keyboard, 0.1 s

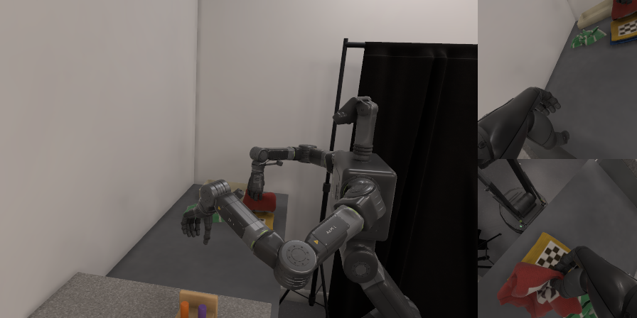R 135 603 1557, 8 84 53, -14 54 -83, 2, tips 16 39 124, 22 55 126, 3 55 125, -13 50 122, -27 51 109. L -97 547 1018, 0 100 0, 58 0 -82, 47, tips 15 -16 125, 21 -78 126, 4 -77 125, -12 -78 121, -28 -81 109. Base. Camera 760, 1 26 97, 100 -6 0

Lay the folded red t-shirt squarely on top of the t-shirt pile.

R> a1 f5 s5 i1 x2 L> x1
